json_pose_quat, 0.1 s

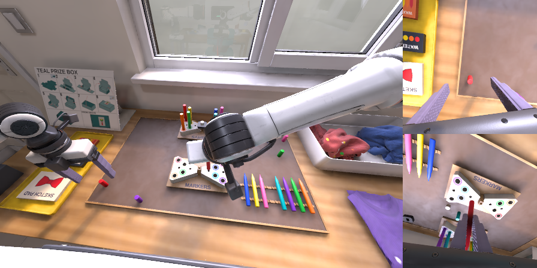R 401 8 147, 45 11 -89, -24 97 0, 12. L 325 397 84, 0 0 -100, 25 -97 0, 101. Base. Camera 149 8 527, 68 6 -73, 9 -100 0
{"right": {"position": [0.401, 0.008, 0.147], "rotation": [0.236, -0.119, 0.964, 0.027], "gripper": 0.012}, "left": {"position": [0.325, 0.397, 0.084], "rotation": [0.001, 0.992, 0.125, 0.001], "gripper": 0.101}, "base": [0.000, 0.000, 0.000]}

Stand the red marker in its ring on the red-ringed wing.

{"right": {"position": [0.410, 0.044, 0.146], "rotation": [0.309, -0.132, 0.941, 0.043], "gripper": 0.000}, "left": {"position": [0.325, 0.396, 0.085], "rotation": [0.000, 0.992, 0.125, 0.002]}}
